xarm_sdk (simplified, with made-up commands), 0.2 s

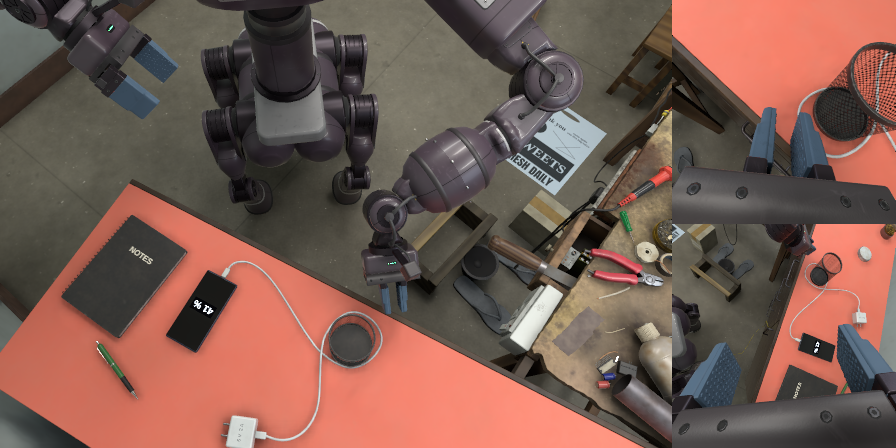R 466 -172 376, 39 62 -68, 91 -12 41, 94. L 757 163 70, 82 3 -57, 2 -100 -1, 18. Camera 938 38 951, -37 4 -93, 12 99 0
right.set_servo_cartesian([466.4, -171.5, 376.0, 149.2, -37.6, 102.4])
right.set_gripper_position(850)
left.set_servo_cartesian([756.8, 163.4, 70.1, -178.8, -54.9, 0.4])
left.set_gripper_position(163)

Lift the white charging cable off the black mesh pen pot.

right.set_servo_cartesian([466.3, -171.6, 376.0, 149.1, -37.6, 102.4])
left.set_servo_cartesian([765.2, 158.5, 55.0, -178.9, -55.3, 0.0])
